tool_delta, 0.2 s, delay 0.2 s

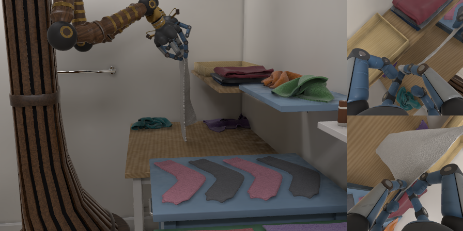R 36 99 1833, 53 79 31, 84 -55 -2, 1, tips 0 -7 177, 34 0 132, -1 14 180, -34 0 133. L 38 61 2059, 55 80 -23, -2 -26 -97, 1, tips 0 8 177, 34 0 132, -1 -13 180, -34 0 132. Camera 1282, 0 20 98, 100 1 0

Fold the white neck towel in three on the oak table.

R509525493502491491499t500503498i500500500m501492496r500500500 L500489501503500504499t500496498i500500500m501508496r500500501
